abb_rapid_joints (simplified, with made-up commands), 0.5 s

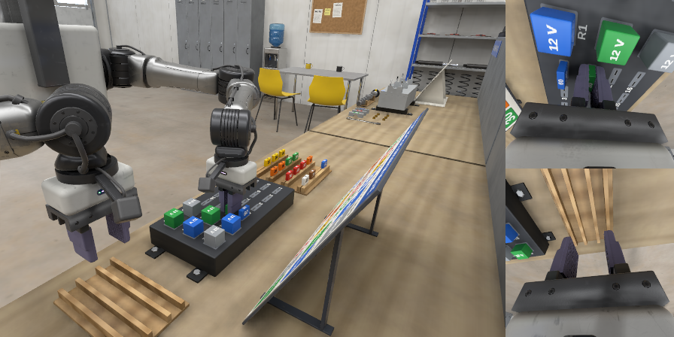R joints 86 39 -81 93 87 -97 55, 564 -198 134, 0 0 -100, 0 -100 0, 40. L joints 86 23 -92 84 87 -86 -29, 580 81 62, 0 0 -100, -100 0 0, 8. Torso joints 280. Base. Camera 928 -386 409, -49 77 -41, 84 55 3
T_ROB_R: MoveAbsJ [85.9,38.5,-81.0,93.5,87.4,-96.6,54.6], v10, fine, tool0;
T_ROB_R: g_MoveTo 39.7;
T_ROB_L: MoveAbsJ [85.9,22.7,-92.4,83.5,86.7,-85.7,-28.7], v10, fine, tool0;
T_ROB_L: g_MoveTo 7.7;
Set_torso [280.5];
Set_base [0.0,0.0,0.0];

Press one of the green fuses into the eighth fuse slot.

T_ROB_R: MoveAbsJ [85.9,38.6,-81.0,93.5,87.4,-96.6,54.6], v10, fine, tool0;
T_ROB_L: MoveAbsJ [86.0,22.7,-92.3,83.6,86.8,-85.8,-28.7], v10, fine, tool0;
T_ROB_L: g_MoveTo 21.7;
Set_base [-0.2,0.0,0.0];
